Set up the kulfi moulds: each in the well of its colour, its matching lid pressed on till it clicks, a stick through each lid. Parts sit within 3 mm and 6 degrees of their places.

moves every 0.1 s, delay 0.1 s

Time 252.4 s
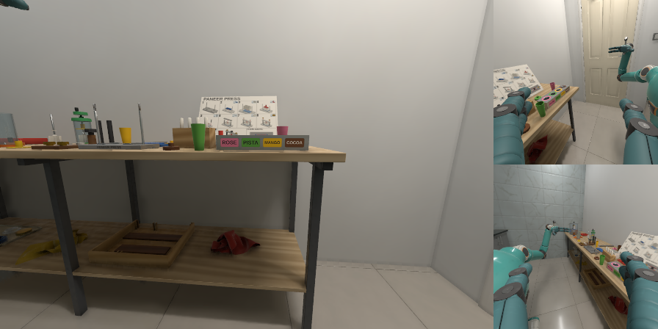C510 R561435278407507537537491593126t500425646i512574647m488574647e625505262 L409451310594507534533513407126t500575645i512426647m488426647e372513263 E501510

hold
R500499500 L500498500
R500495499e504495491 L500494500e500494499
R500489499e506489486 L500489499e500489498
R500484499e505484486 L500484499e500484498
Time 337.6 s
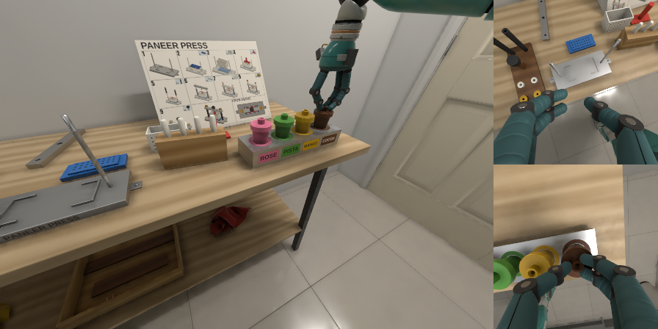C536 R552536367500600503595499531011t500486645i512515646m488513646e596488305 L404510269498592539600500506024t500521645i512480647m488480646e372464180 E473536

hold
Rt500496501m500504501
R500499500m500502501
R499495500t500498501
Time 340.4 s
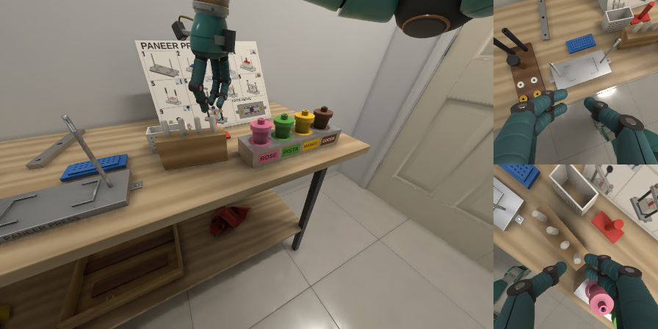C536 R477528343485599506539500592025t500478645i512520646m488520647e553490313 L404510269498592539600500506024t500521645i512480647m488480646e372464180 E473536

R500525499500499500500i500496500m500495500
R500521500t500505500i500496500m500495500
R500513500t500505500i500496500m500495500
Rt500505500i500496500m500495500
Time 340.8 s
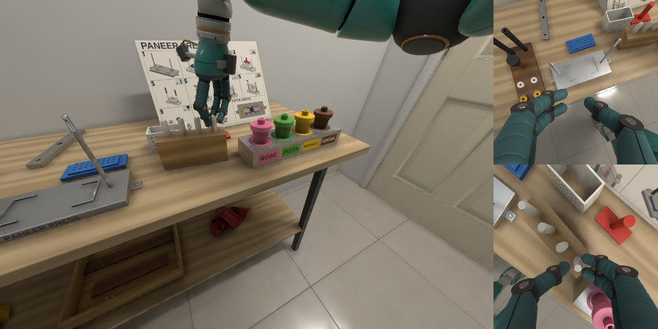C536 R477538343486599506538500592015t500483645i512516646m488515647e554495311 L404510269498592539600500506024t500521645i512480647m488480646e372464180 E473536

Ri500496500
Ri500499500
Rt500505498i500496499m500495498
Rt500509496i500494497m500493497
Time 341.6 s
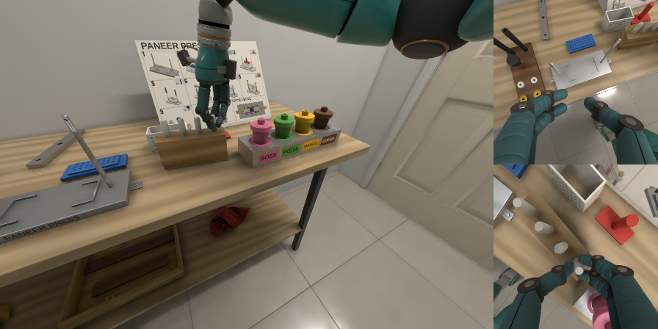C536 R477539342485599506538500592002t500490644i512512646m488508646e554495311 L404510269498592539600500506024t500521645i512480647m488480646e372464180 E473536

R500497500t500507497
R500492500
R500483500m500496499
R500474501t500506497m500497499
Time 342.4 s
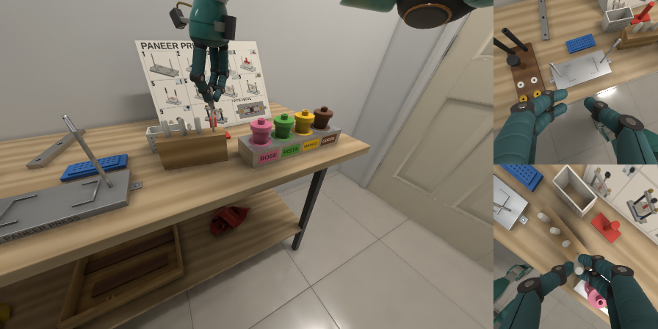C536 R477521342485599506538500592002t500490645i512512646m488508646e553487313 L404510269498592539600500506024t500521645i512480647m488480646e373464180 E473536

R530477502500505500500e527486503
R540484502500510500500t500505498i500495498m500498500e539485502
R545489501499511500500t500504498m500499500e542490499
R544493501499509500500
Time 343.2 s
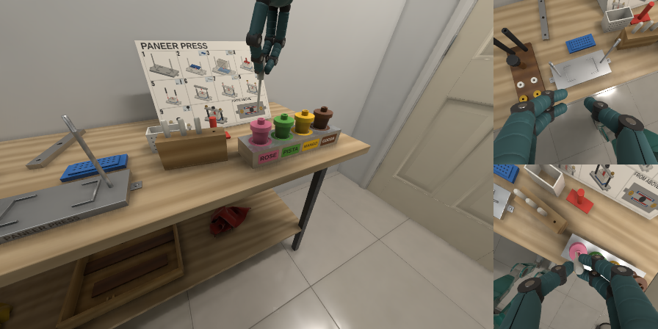C536 R505509343487599509555500584003t500490645i512512647m488508646e578479313 L404510269498592539600500506024t500521645i512480647m488480646e372464180 E473536

Rt500502499m500501500
Rt500503499i500495498m500500501
R500501500t500505498i500494498m500498500
R501505499501500500500
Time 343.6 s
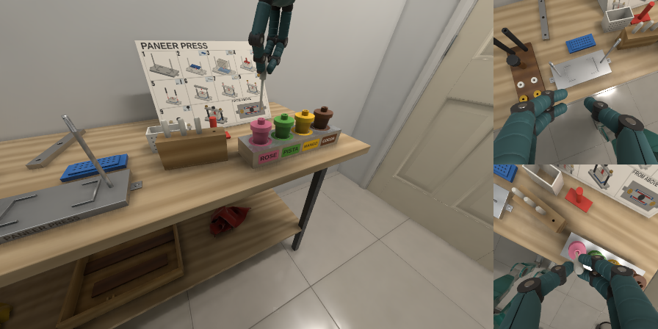C536 R506509343487599509555500583003t500490645i512512646m488509646e579479313 L404510269498592539600500506024t500521645i512480647m488480646e373464180 E473536

R502509499502500500500t500503499i500496499m500499500
R501510499t500502499i500497499m500501500
R500509499
R500510500
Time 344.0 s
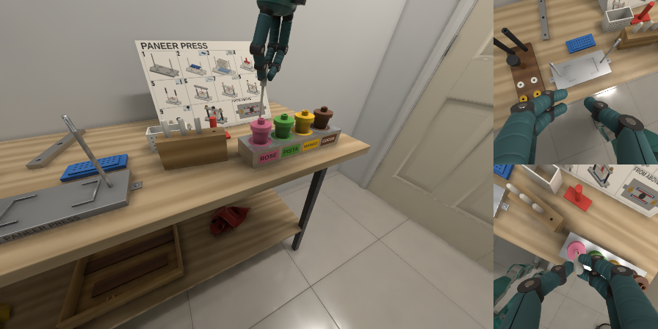C536 R506513343487599510555499583003t500490645i512512647m488509646e580480312 L404510269498592539600500506024t500521645i512480647m488480646e372464180 E473536

R500512500
R500517500
R500522500
R500524499
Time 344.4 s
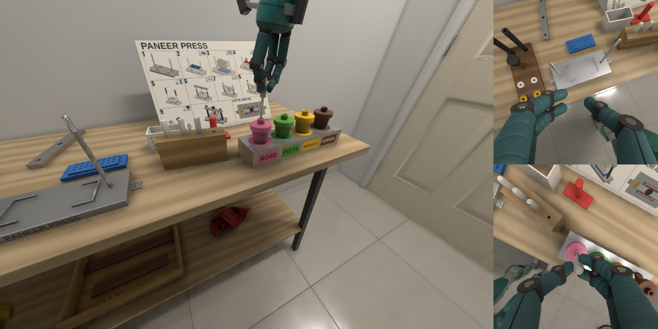C536 R506520343487599510555499583004t500489645i512512647m488509646e581483311 L404510269498592539600500506024t500521645i512480647m488480646e372464180 E473536

R500524499
R500522500
R500519500
R501511500
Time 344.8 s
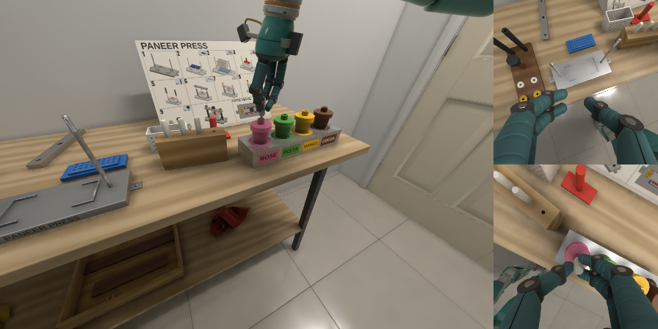C536 R506530343487599510555499583004t500489645i512512647m488509646e582488310 L404510269498592539600500506024t500521645i512480647m488480646e372464180 E473536

hold
R500500500
Ri500496498m500498499
Rt500503499
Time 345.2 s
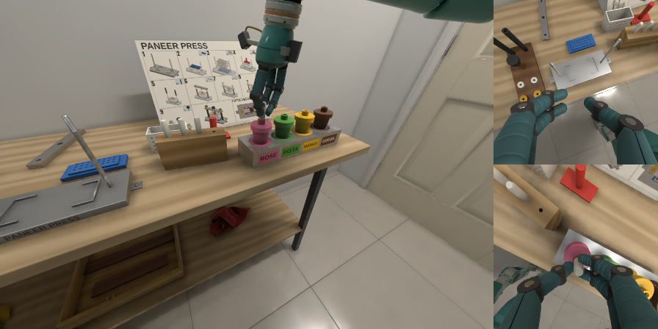C536 R506531343487599510555499583004t500490645i512512646m488510646e582490310 L404510269498592539600500506024t500521645i512480647m488480646e372464180 E473536

Rt500502500
R500499500t500501500i500499500m500499500
Rt500499500i500501501m500501501
R500499500t500498499i500503500m500503500
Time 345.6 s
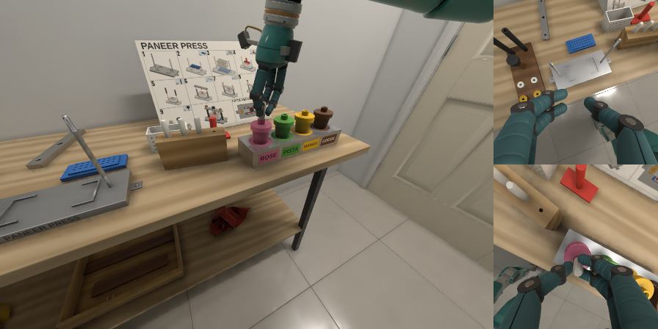C536 R506531343487599510555499583004t500489645i512511646m488509646e582490310 L404510269498592539600500506024t500521645i512480647m488480646e372464180 E473536

Rt500497499i500504500m500504500
Rt500496500i500505500m500505500
Rt500493500i500507500m500508500
Rt500494501i500504500
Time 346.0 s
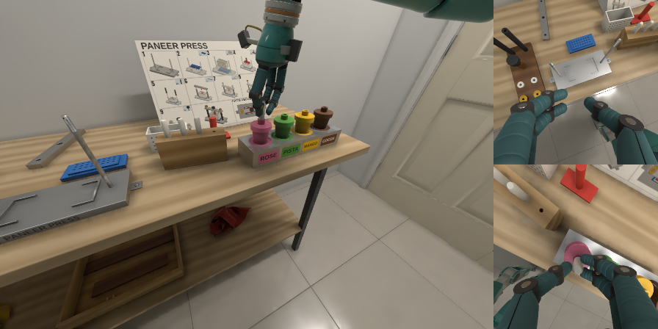C536 R506531343487599510555499583012t500485645i512516646m488514647e582490310 L404510269498592539600500506024t500521645i512480647m488480646e372464180 E473536

hold
Rt500496500i500502500m500504500
R500499500t500497500i500502500
R500495500
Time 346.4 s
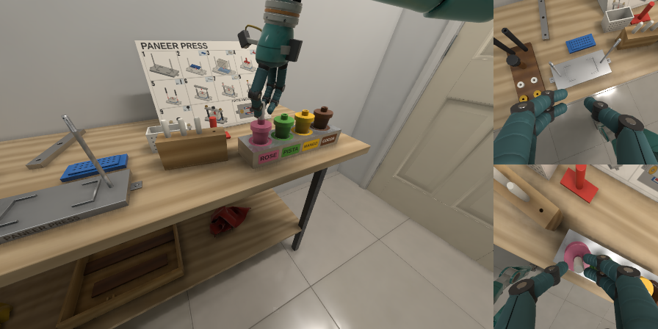C536 R506531343487599510555499583023t500479645i512519646m488520646e582490310 L404510269498592539600500506024t500521645i512480647m488480646e372464180 E473536

R500485500
R498475500
R490469500500498500500
R479470499500496500500
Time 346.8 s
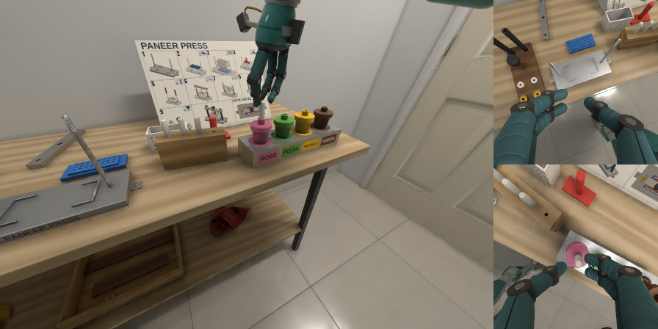C536 R505523343487599511555499583025t500478645i512521646m488521646e581487310 L404510269498592539600500506024t500521645i512480647m488480646e372464180 E473536

R465479498499494500500
R455489497499492500500
R452502497499491500500
R454513496500491500500e459500501
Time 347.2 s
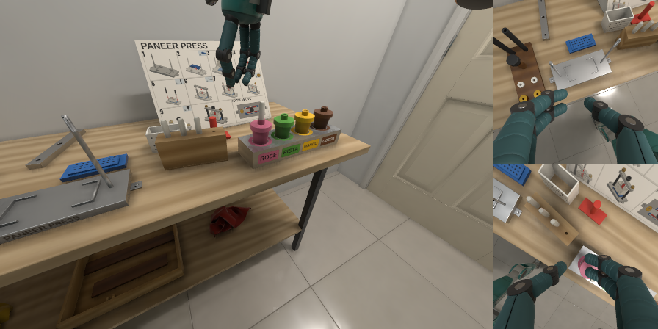C536 R489515342486599508546500589025t500478645i512521646m488521646e567483314 L404510269498592539600500506024t500521645i512480647m488480646e373464180 E473536

R458522496500492500500
R463525497500493500500
R472523497499494500500
R481515499500496501500
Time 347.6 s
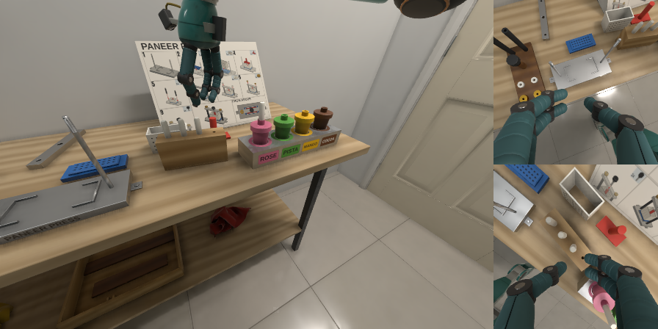C536 R471525340486599505535501594025t500478645i512521646m488521646e550485313 L404510269498592539600500506024t500521645i512480647m488480646e373464180 E473536

R490507500
hold
R500500499500500500500
hold
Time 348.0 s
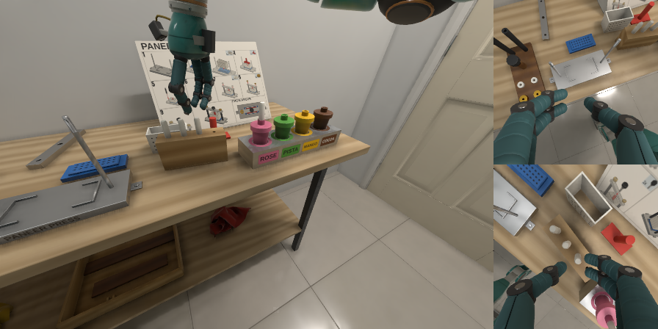C536 R468528340485599504533501594025t500478645i512521646m488521646e546486312 L404510269498592539600500506024t500521645i512480647m488480646e373464180 E473536

R500502500t500504500i500496500m500496500
R500512500t500505500m500495500
R500522500i500495500
R501524500t500505500i500495500m500495500
R501521500501500500500t500505500i500495500m500495500
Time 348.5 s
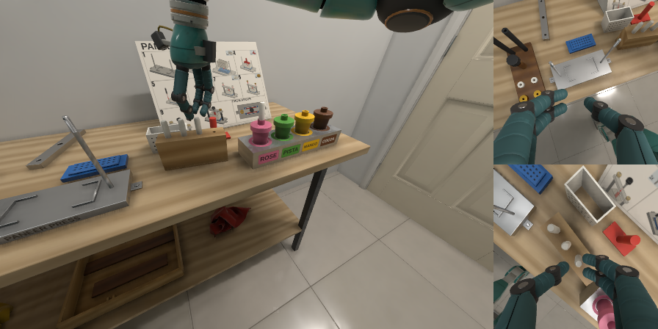C536 R468533340485599504533501594018t500482645i512517646m488517646e546489312 L404510269498592539600500506024t500521645i512480647m488480646e373464180 E473536

R501512500i500495500m500495500
R500504500t500501500i500499500m500499500
Rt500504499i500497499m500497499
Rt500502500i500498500m500498500
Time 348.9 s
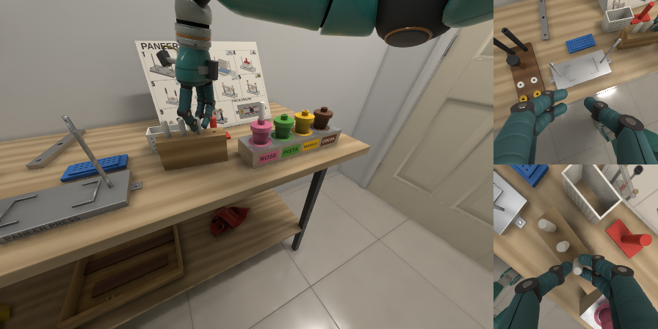C536 R468539340485599505533500594008t500487645i512512647m488512647e547492311 L404510269498592539600500506024t500521645i512480647m488480646e373464180 E473536

Rt500503499i500497499m500497499
Rt500506497i500495498m500495498
Rt500509496i500492497m500493497
hold
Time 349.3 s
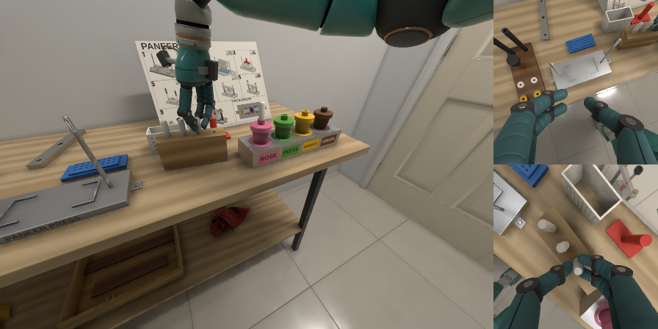C536 R468539340485599505533500594005t500489645i512511646m488511646e546492311 L404510269498592539600500506024t500521645i512480647m488480646e373464180 E473536

Rt500508497
hold
R500499500
R500497500i500493497
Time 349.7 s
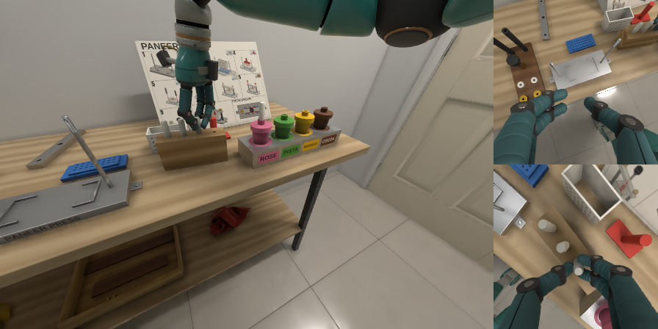C536 R468539340485599505533500594003t500490644i512510646m488509645e546492311 L404510269498592539600500506024t500521645i512480647m488480646e373464180 E473536

R500492500
R500482501
R500471501
R500463500
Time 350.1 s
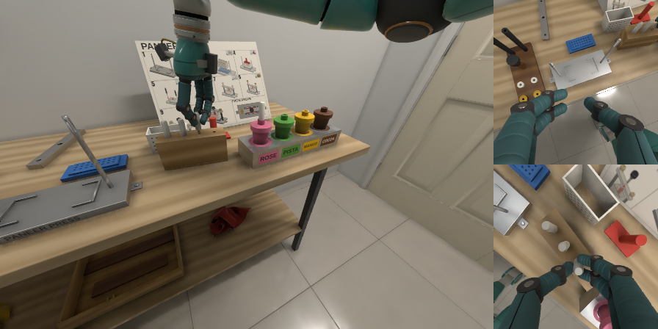C536 R468534340485599505533500594003t500490644i512510646m488509645e546490312 L404510269498592539600500506024t500521645i512480647m488480646e373464180 E473536

R501459500
R507458502e502476505
R514460504500502499500e508477505
R524461506500508499500e515480505
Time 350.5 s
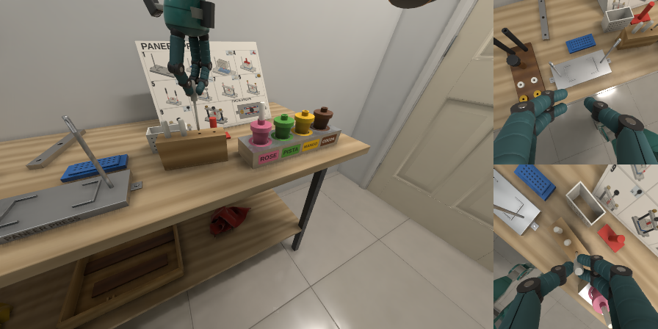C536 R469517340485599505533500594002t500490644i512510646m488509645e546481314 L404510269498592539600500506024t500521645i512480647m488480646e373464180 E473536

R531462507499514500500e524477505
R536463507499515500500e532467504
R539467508500515500500e535468501
R544476509500516500500e538479499
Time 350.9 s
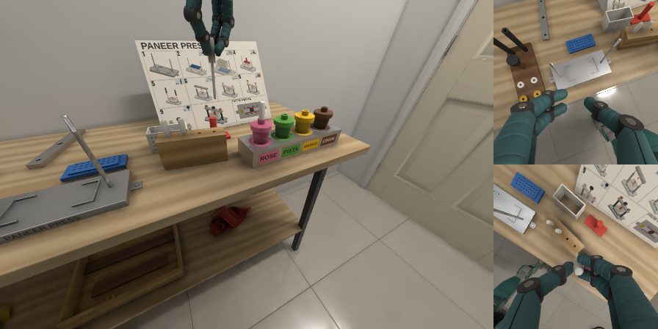C536 R482500343487599507548500587002t500490644i512510646m488509645e556469316 L404510269498592539600500506024t500521645i512480647m488480646e373464180 E473536

R548489510500517500500e542484496
R549507510499517499500e544494494
R546518509500516500500e541503492
R543529508500515500500e538510491
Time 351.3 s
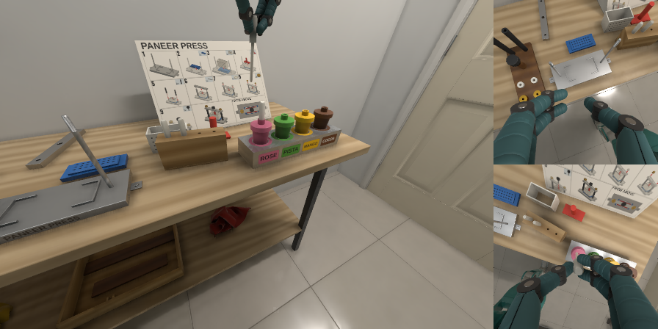C536 R503495347489599511569500572002t500490644i512510646m488509645e575462314 L404510270498592539600500506024t500521645i512480647m488480646e373464180 E473536

R538529508500513500500
R529525506500510499500
R520517504500507500500
R510508502500504500500
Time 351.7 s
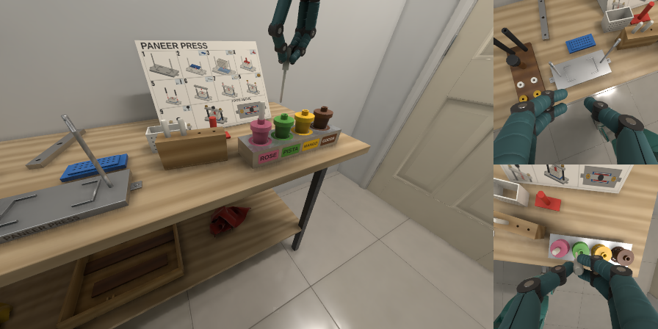C536 R519507350491599513582500557002t500490644i512510646m488509645e589466310 L404510269498592539600500506024t500521645i512480647m488480646e372464180 E473536

hold
R500500500
hold
R500501500
R499506499500500499500
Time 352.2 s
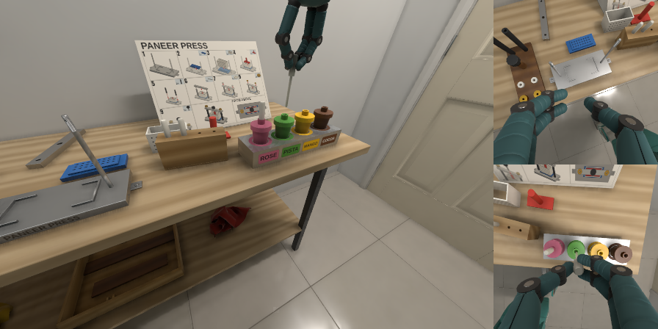C536 R522509351492599513584500554002t500490644i512510646m488509645e592467309 L404510269498592539600500506024t500521645i512480647m488480646e373464180 E473536

R498512499499500498500
R498512499
R499510500500500499500
R500510500
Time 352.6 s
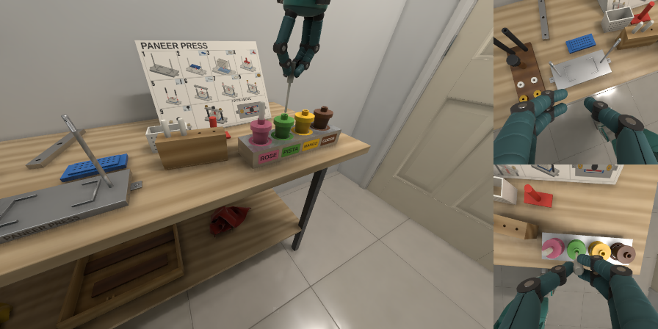C536 R521513351493599512584499554002t500490644i512510646m488509645e591469309 L404510269498592539600500506024t500521645i512480647m488480646e373464180 E473536

R500511500
R500516499
R500522499
R500525500
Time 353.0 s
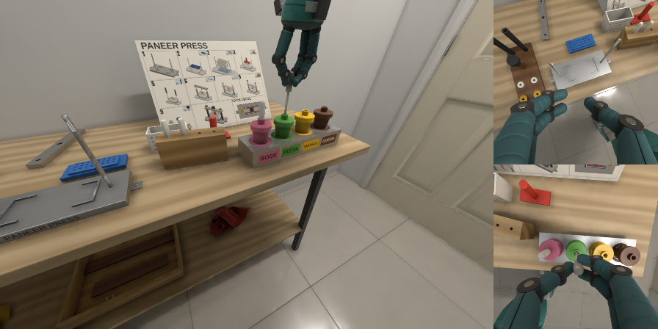C536 R521518351494599513584498554002t500490644i512510646m488509645e591471309 L404510269498592539600500506024t500521645i512480647m488480646e372464180 E473536

R500525500
R501523500
R501520500
R500512500i500492497m500495499
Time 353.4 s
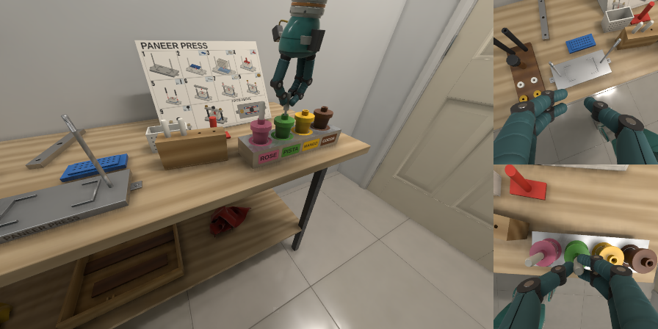C536 R521529351494599512584498554002t500490644i512510646m488509645e591476309 L404510269498592539600500506024t500521645i512480647m488480646e372464180 E473536

hold
hold
hold
hold
hold
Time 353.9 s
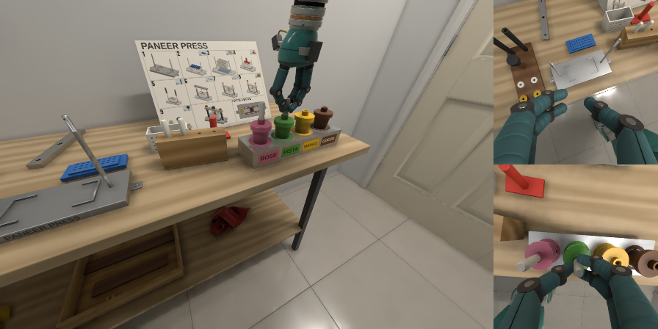C536 R521532351494599513584498554001t500490644i512510646m488508646e591477309 L404510269498592539600500506024t500521645i512480647m488480646e373464180 E473536

Ri500493498m500498499
Rt500506498
Rt500503499i500496499m500499500
R500500500t500501500i500500499m500499500
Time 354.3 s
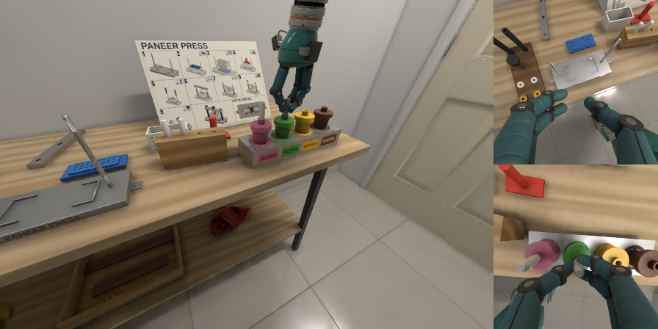C536 R521532351494599513584498554001t500490644i512510646m488508646e591477309 L404510269498592539600500506024t500521645i512480647m488480646e372464180 E473536

Rt500499500i500501500m500501500
R500499500t500498500i500502500m500502500
Rt500496500i500504500m500504500
Rt500493500i500507500m500508500
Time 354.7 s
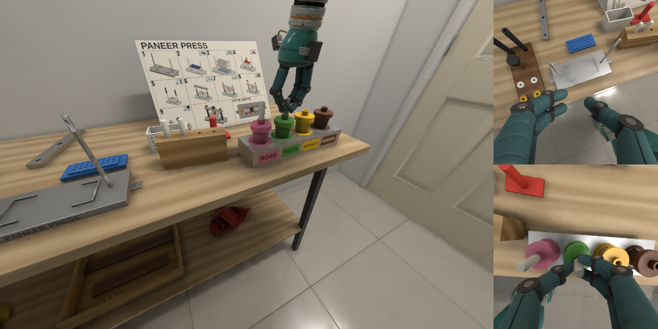C536 R521532351494599513584498554004t500489645i512511646m488510646e591477309 L404510269498592539600500506024t500521645i512480647m488480646e372464180 E473536

Rt500493500i500508500m500510500
Ri500505500m500507500
Rm500503501
R500499500t500497501i500502501m500503501
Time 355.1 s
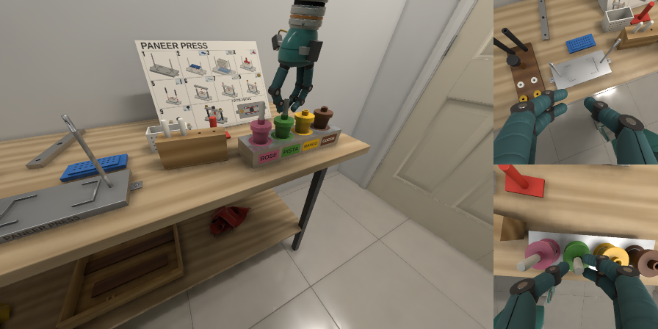C536 R521532351494599513584498554020t500482645i512519646m488518646e591477309 L404510269498592539600500506024t500521645i512480647m488480646e372464180 E473536

R500498500
R500490500
R500478500i500501500
R494472499500498500500t500499500e495485503
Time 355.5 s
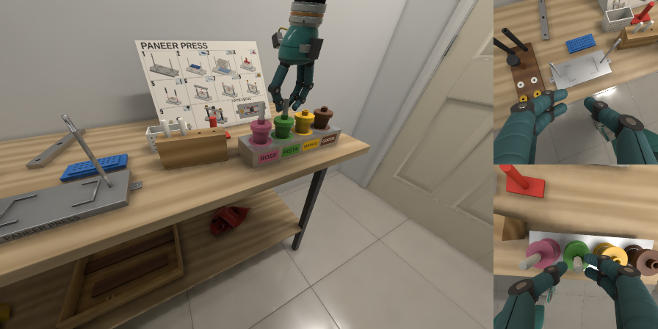C536 R521530351494599513584498554024t500479646i512520647m488521647e591476309 L404510269498592539600500506024t500521645i512480647m488480646e372464180 E473536

R484472497500497500500
R473477495500493500500
R463485492499487501500
R456491491499483501500
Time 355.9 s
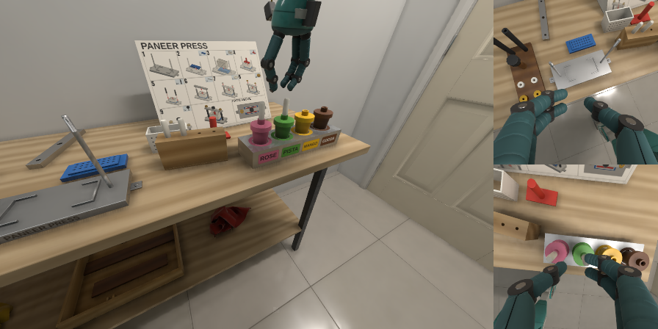C536 R515518349493599512581498559025t500478646i512521647m488521647e586472311 L404510269498592539600500506024t500521645i512480647m488480646e372464180 E473536

R452495490500483501500
R450500489500483500500
R450505489500483500500
R450511489500483501500
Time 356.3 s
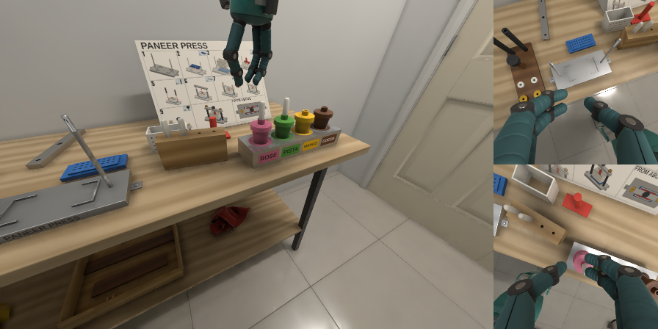C536 R494516345490599509563499578026t500478646i512521647m488521647e570473315 L404510269498592539600500506024t500521645i512480647m488480646e372464180 E473536

R452516490500484501500
R454519490500485501500e462507497
R456521490500485502500e463506495
R462518492501487501500
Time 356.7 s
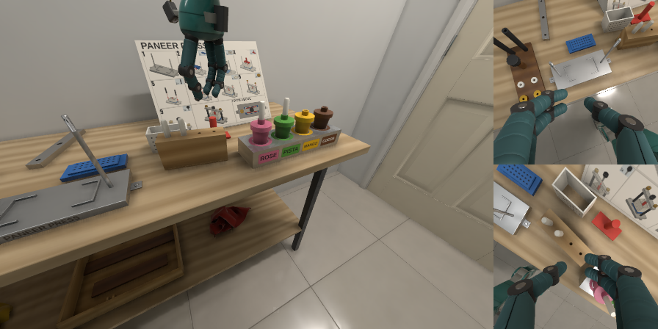C536 R472522340487599506542500591026t500478646i512521647m488521647e551476315 L404510269498592539600500506024t500521645i512480647m488480646e372464180 E473536

R472514494501491501500
R484509496500495501500
R494503498
R499500500
